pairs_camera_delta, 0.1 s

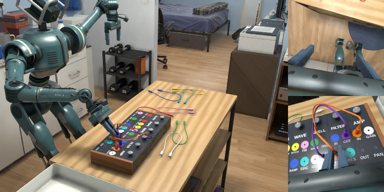R -135 163 1422, 62 78 3, -42 37 -83, 11. L -184 -332 1896, -1 91 41, -45 36 -82, 110. Base. Camera 1621, 1 -91 -41

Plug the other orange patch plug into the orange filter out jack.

R: position x=+0 y=+4 z=+2 grip=-10 | L: position x=+0 y=+0 z=+0
